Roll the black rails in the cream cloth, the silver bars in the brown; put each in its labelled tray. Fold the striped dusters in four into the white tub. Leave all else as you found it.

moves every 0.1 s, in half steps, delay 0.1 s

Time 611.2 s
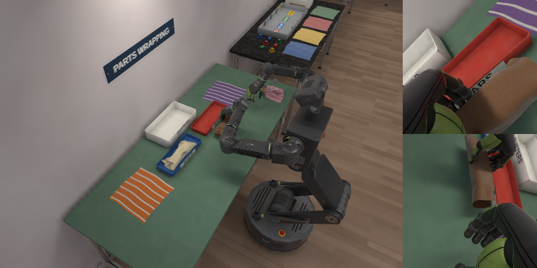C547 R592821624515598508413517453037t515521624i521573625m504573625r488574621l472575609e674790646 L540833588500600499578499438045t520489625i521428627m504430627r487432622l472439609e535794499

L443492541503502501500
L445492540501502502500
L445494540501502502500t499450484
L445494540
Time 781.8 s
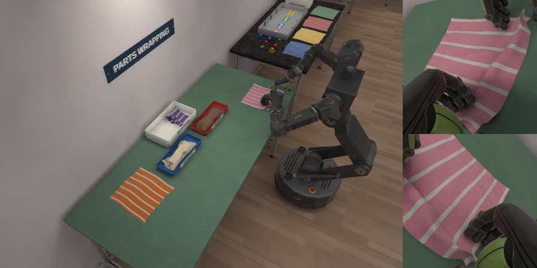C547 R644850677507600496406508533042t515518625i521575625m504575626r487575621l473578609e715793729 L620848638506600496540493408041t515482624i521425626m504425625r487424622l473422609e612808542

R504496500 L502496496
R505496501 L502494496
R505494501501500502500 L504494495501500502500
R504494500
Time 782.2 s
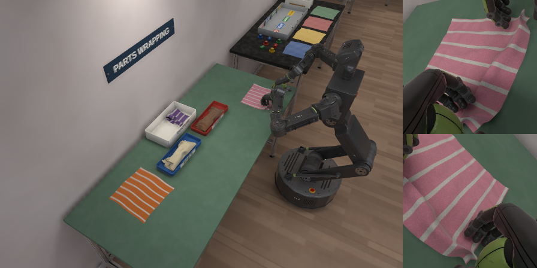C547 R645850678506600496406507533042t515518625i521575625m504575626r487575621l473578609e716792729 L620847637506600496540494408041t515482624i521425626m504425625r487424622l472422609e612808541

hold
L502498499
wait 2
R502486499501500502500 L502486499501498502500
R503474501 L501472497501494502500
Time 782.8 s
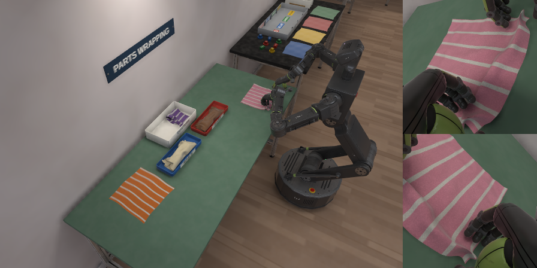C547 R645850678506600496406507533042t515518625i521575625m504575626r487575621l473578609e716792729 L620847637506600496540494408041t515482624i521425626m504425625r487424622l472422609e612808541

R503464501502500503500 L499464498502492503500e494480501
R501460502503500505500 L497460499502488503500
R497464507502502503500 L491464501502482503500
R491470512502504503500 L485470502502478503500
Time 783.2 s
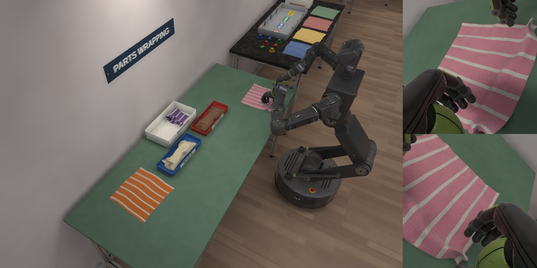C547 R645843678503600498406504533042t515518625i521575625m504575626r487575621l473578609e717789730 L619840637504600498546497411041t515482624i521425626m504425625r487424622l472422609e611804542

R480472521502506503500 L474472507502476503500
R471476529501506502500 L461476512500472504500
R460480538501506502500e496482500 L446480519499472503500
R454482544502504503500e491484496 L439484523501474502500
